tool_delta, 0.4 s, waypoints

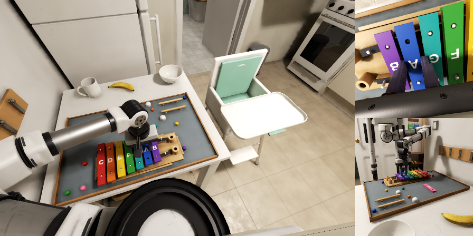R -129 572 290, 0 100 0, -95 -1 -30, 27. Base. Camera 645, 0 79 62, 100 0 0

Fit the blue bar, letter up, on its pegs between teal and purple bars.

R499501496500500500516 B500500500
